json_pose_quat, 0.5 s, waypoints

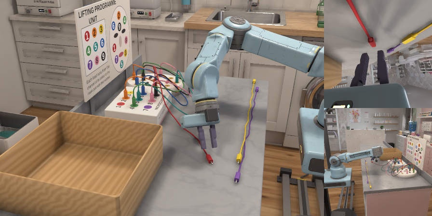R 446 328 46, -29 50 -82, -87 -50 0, 20. Base. Camera 341 1142 554, 26 -86 -44, -96 -29 0
{"arm": {"position": [0.446, 0.328, 0.046], "rotation": [0.151, -0.825, 0.478, 0.260], "gripper": 0.020}, "base": [0.000, 0.000, 0.000]}

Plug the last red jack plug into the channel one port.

{"arm": {"position": [0.447, 0.335, 0.015], "rotation": [0.153, -0.820, 0.487, 0.259]}}
